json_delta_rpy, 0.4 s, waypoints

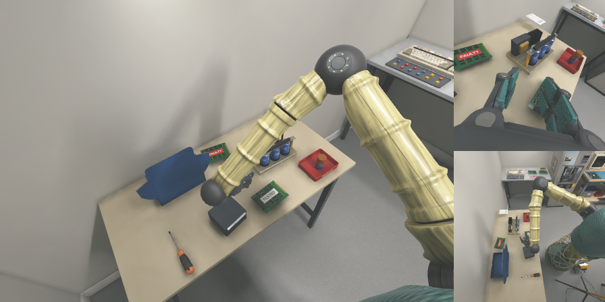R 692 -157 179, 26 -73 -64, -94 -33 0, 49. Base. Camera 290 169 970, 53 -35 -77, -63 -77 -9

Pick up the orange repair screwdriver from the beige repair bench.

{"arm": {"position": {"x": -42.6, "y": 144.8, "z": 0.4}, "rotation": {"roll": -1.3, "pitch": -0.8, "yaw": 28.0}}, "base": {"forward": 0.1, "left": 0.0, "turn_left": 0.0}}
